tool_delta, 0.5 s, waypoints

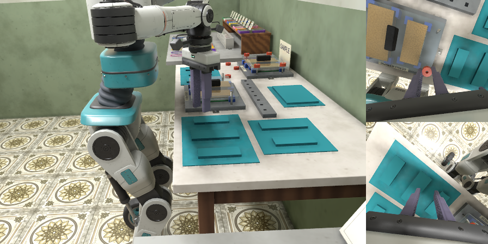R 39 346 918, 0 100 0, -52 0 86, 41. L 37 348 1120, 0 100 0, 42 0 -91, 27. Base. Camera 437, -2 40 92, 100 5 0

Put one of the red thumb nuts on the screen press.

R500500500500500500500 L500501506500500500498 B500500500
